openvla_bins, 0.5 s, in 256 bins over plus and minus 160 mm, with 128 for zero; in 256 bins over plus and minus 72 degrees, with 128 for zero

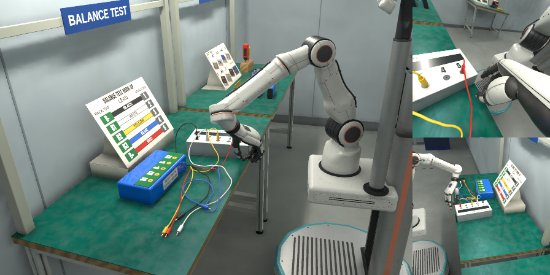R 151 77 1516, -9 77 63, 93 -15 32, 26, tips 22 60 177, 30 141 179, 5 73 178, -18 102 173, -39 104 155. Base. Camera 756, -5 -91 -42

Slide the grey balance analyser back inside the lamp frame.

120 126 141 130 155 142 44 128 128 128 128 124 128 128 128 128 128 122 128 128 122 128 128 128 128
